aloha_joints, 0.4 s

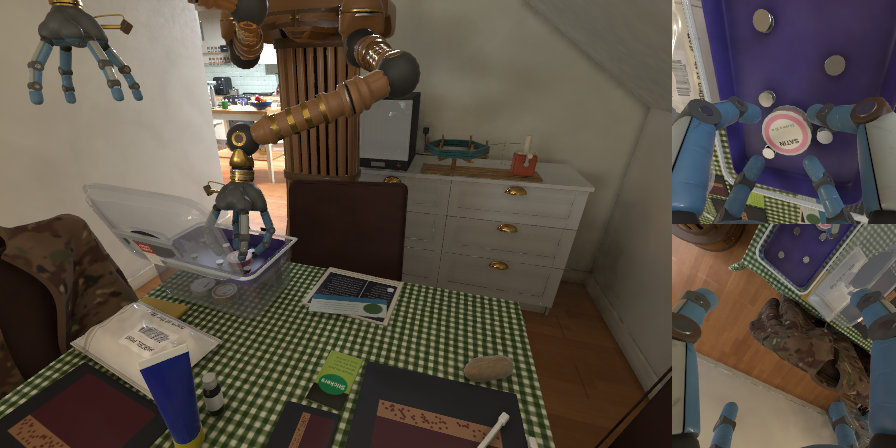R joints -41 102 82 86 83 99 145, 767 -241 522, 5 5 -100, 98 -20 4, 195, tips 0 -110 179, 109 0 179, 0 109 179, -109 0 179. L joints 32 82 -110 96 -116 65 -66, 741 91 143, 26 -2 -97, -73 -66 -18, 80, tips 0 50 178, 50 0 179, 0 -50 179, -50 0 178. Torso joints 418. Camera 1386 584 572, -86 -29 -42, -32 95 -1
[0.555, 1.425, -1.919, 1.675, -2.027, 1.133, -1.146, 0.41, 0.000, 0.050, 0.178, 0.050, 0.000, 0.179, 0.000, -0.050, 0.179, -0.050, 0.000, 0.178, -0.715, 1.779, 1.428, 1.507, 1.447, 1.720, 2.526, 1.00, 0.000, -0.110, 0.179, 0.109, 0.000, 0.179, 0.000, 0.109, 0.179, -0.109, 0.000, 0.179, 0.418]

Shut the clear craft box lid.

[0.608, 1.515, -1.854, 1.831, -2.028, 1.201, -1.074, 0.45, 0.000, 0.053, 0.178, 0.054, 0.000, 0.179, 0.000, -0.054, 0.179, -0.054, 0.000, 0.178, -0.715, 1.779, 1.427, 1.508, 1.447, 1.720, 2.526, 1.00, 0.000, -0.110, 0.179, 0.109, 0.000, 0.179, 0.000, 0.109, 0.179, -0.109, 0.000, 0.179, 0.418]
